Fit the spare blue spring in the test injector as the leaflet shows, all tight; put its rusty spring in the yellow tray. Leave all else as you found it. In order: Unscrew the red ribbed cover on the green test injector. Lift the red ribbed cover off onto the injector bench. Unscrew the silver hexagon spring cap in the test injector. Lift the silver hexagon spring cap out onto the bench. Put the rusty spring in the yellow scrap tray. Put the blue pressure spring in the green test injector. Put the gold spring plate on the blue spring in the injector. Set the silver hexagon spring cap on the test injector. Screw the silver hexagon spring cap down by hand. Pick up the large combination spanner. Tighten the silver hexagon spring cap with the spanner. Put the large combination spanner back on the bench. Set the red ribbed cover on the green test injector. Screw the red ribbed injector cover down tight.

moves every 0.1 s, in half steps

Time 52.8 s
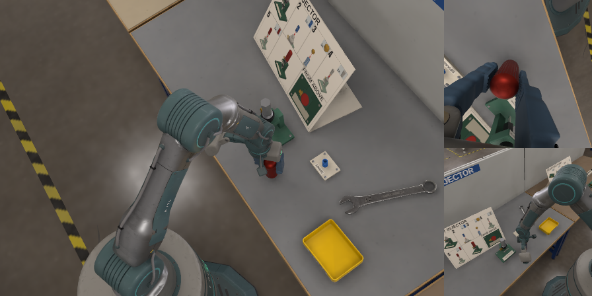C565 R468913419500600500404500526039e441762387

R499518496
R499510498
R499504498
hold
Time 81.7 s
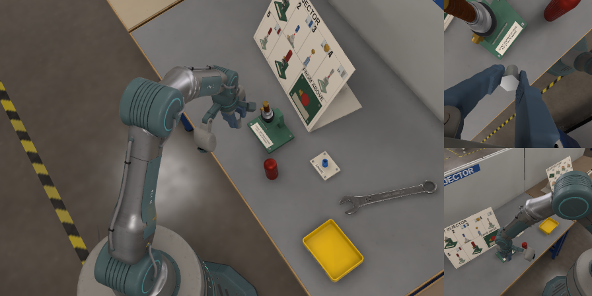C565 R447898449500600500441500420026e422758393

R462588494500524500500
R474576495500516500500
R485562497501510502500
R493540495501506501500
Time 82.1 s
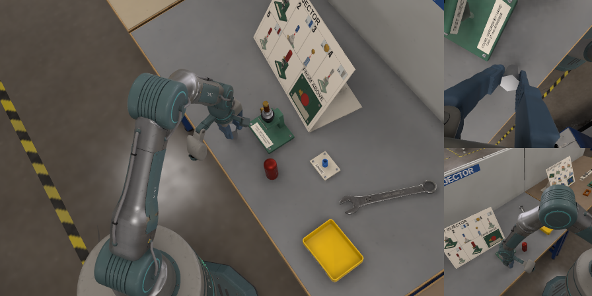C565 R442914449500600499432499427026e422767402

R497522497
R499512499
R499506499
R499502499
hold
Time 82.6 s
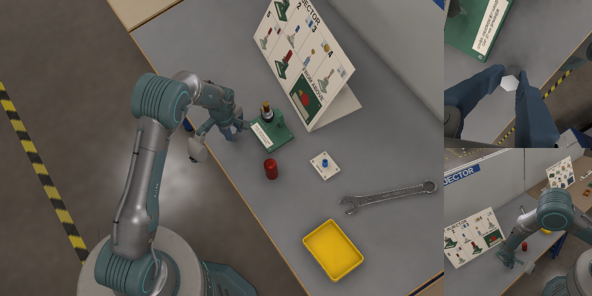C565 R442917449500600500431500427026e423770404

hold
R499496499
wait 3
R500498497500500500513
hold
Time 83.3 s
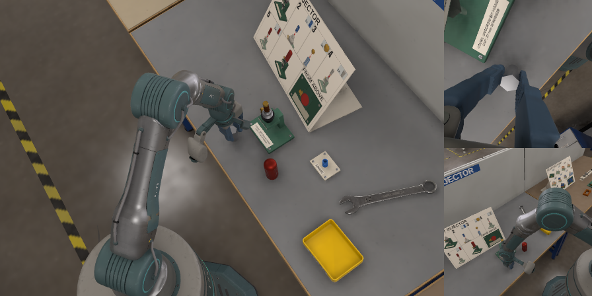C565 R442917449500600500431500427026e423770404

hold
hold
hold
R496492496
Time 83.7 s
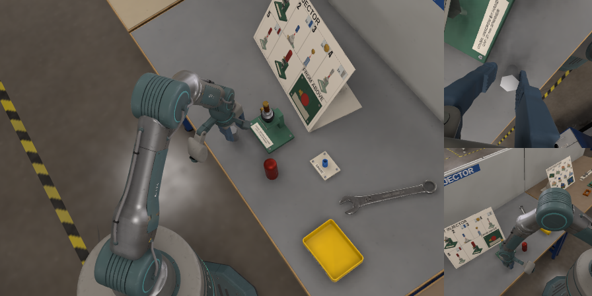C565 R442917449500600500431499427040e423770404

R493484493501500499500
R493468493
R497448494
R500430497
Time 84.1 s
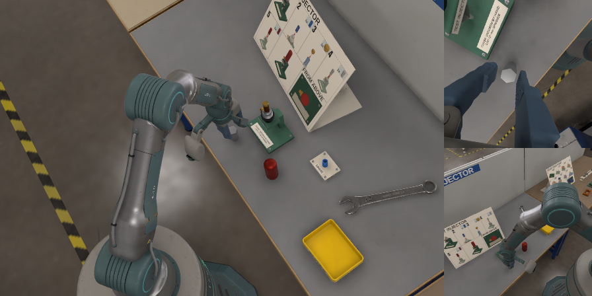C565 R441909448500600500431500427040e421765400

R504414499
R510406499
R518404499500500500497
R532408502
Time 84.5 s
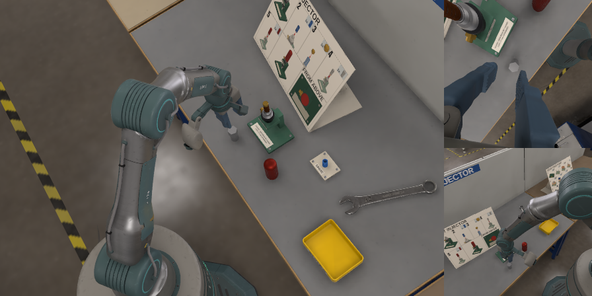C565 R444889448500600501431501427040e419754391

R549410506
R566422509
R585436511
R587456511
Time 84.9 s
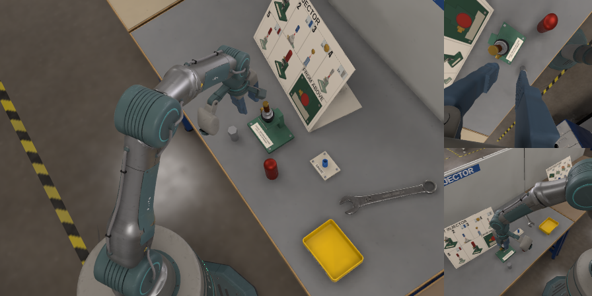C565 R460874451500600501432500427037e422751384

R580474510
R558496506
R532512503
R511514500
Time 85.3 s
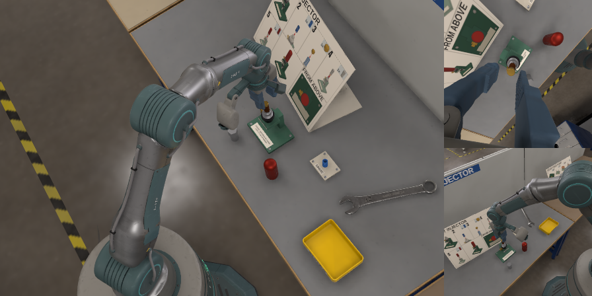C565 R471874452500600500432500427037e428754386

hold
hold
hold
hold
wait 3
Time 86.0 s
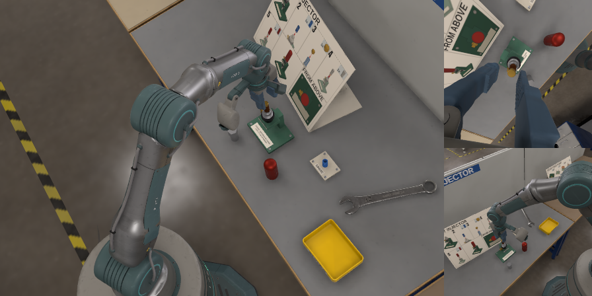C565 R471875453500600500431500427037e429755386

R500508497500500500496
R501522499
R501534499
R500540500
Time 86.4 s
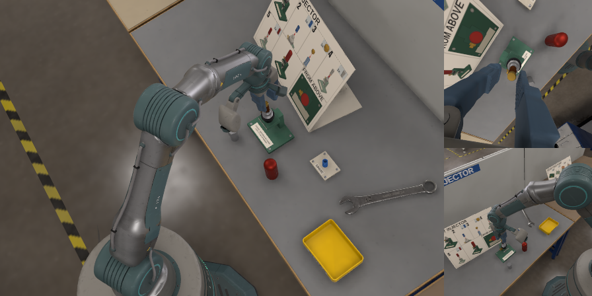C565 R472879453500600500431500427033e430757388

R499536499500500500500
R499526499
R500510500
R503502500
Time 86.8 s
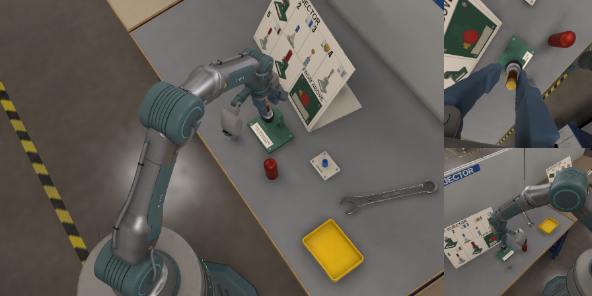C565 R472886453500600500431500427033e432760391

R501498499
hold
R499496499500500500479
hold
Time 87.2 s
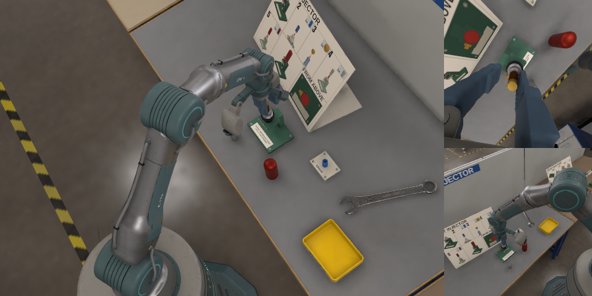C565 R472886453500600500431500427032e432761391

hold
hold
hold
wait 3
R497486497
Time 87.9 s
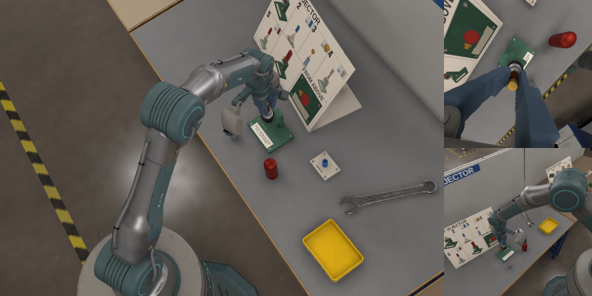C565 R472886453500600500431500427016e432761391

R499474493
R505466479
R513466458
R522478436
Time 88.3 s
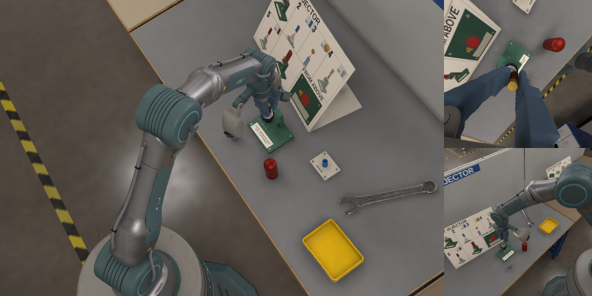C565 R474879448500600500432500427016e431756386

R528496419
R533510409
R535514402
R536520395
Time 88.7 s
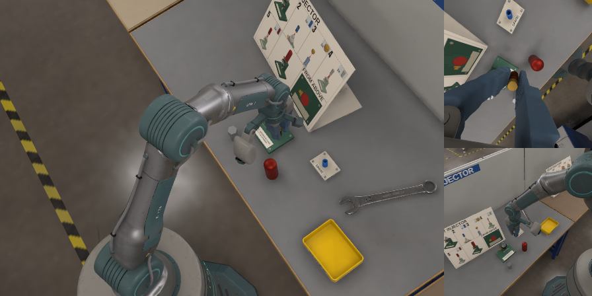C565 R481882431500600501431500427016e435752377

R538524391
R541526388
R541526388
R539526387
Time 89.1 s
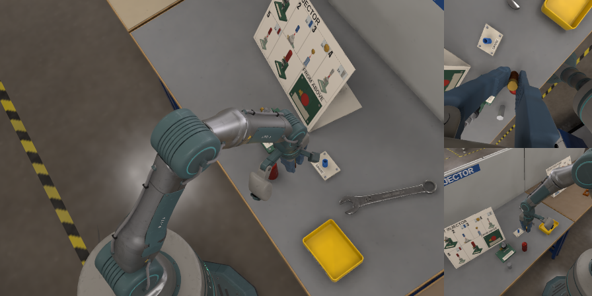C565 R490889404499600501432500427016e441750368

R539526387
R539526387
R539528387
R541528388
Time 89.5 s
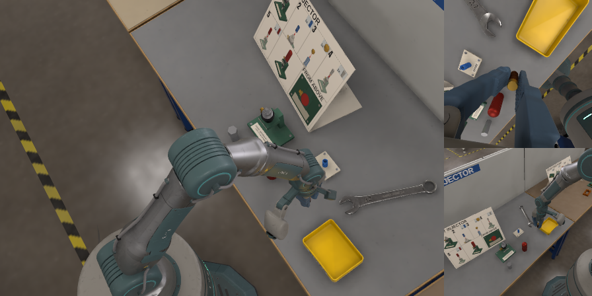C565 R499895380499600501432500427016e450751357

R541528391
R536530395
R535534402
R531538413
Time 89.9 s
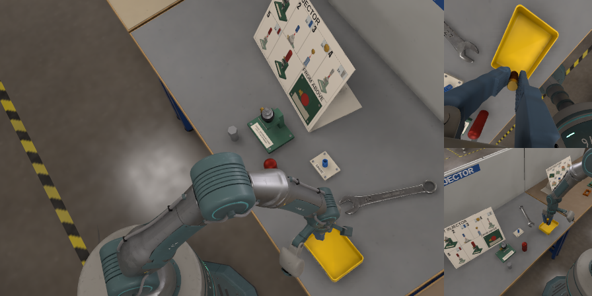C565 R507902358499600501432500427016e459755346

R527542426
R517538451
R508530476
R502516493
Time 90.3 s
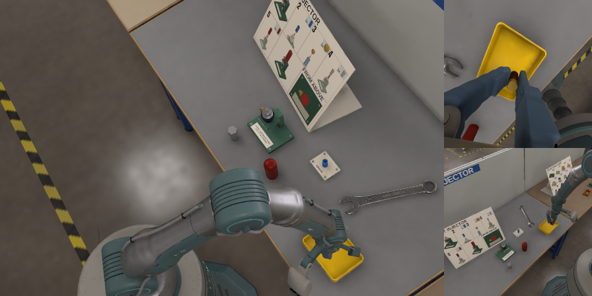C565 R510910349499600500431500427016e466761341

hold
R499498501499498499500
hold
hold
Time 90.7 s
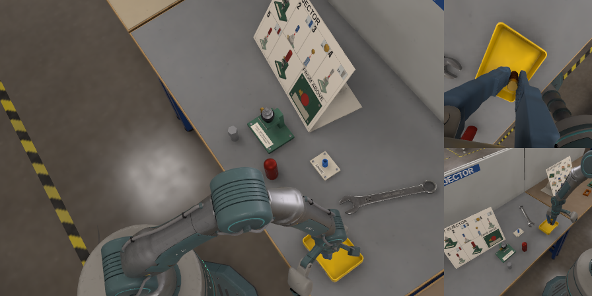C565 R510911349500600500432500427016e466761341

hold
hold
hold
R497498503
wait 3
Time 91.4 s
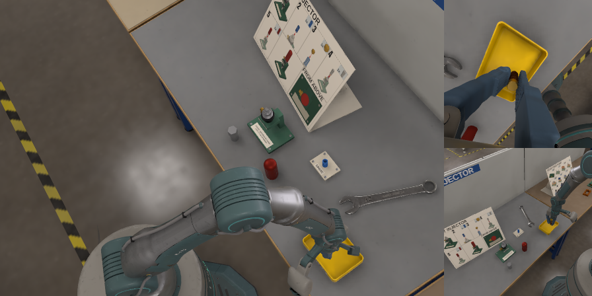C565 R510911350500600500432500427016e466761342

R499510499
R500526500
R499536501
R499538501
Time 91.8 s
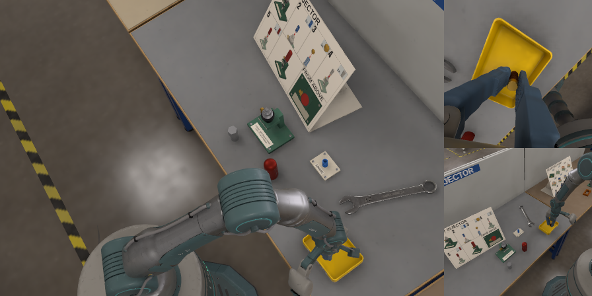C565 R510916350500600500432500427016e469765342

R497532500
R499522499
R497512500
R497506500
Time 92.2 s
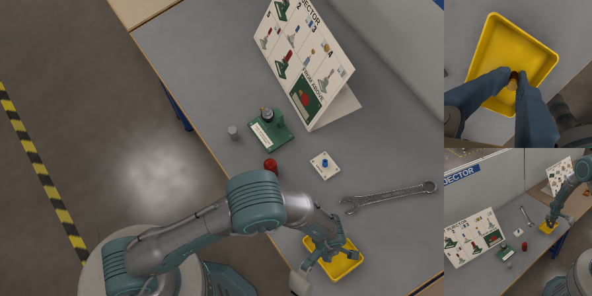C565 R510922350500600500432500427016e473769343

R497502500
hold
hold
R499498501
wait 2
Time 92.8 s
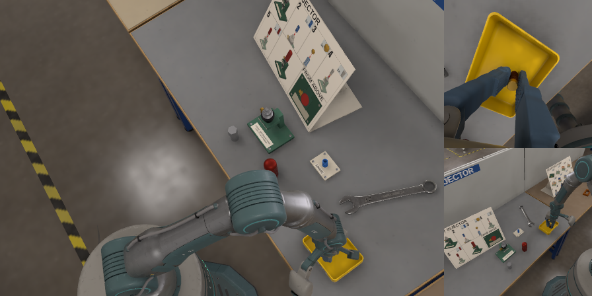C565 R510922350500600500432500427016e473769343

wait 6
R497498500500500500516
hold
hold
hold
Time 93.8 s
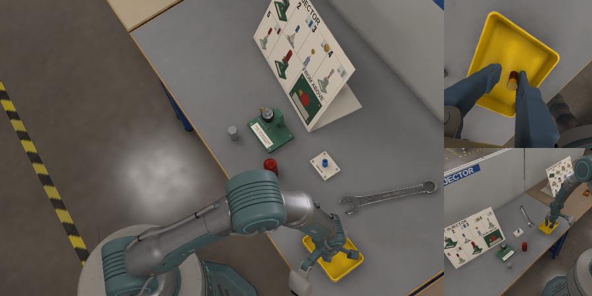C565 R510922350500600500432500427032e473769343

R499492499
R495484494
R492466494
R494444497
